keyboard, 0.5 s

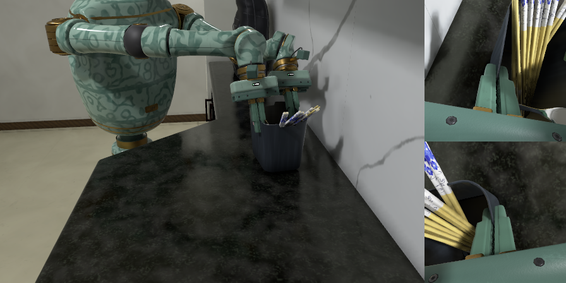R 108 358 888, 12 93 -34, -98 6 -17, 2. L 208 352 962, 8 74 -67, -98 -5 -17, 2. Camera 479, -1 40 91, 100 3 0

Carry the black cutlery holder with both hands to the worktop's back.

R> d1 f7 L> d1 f7
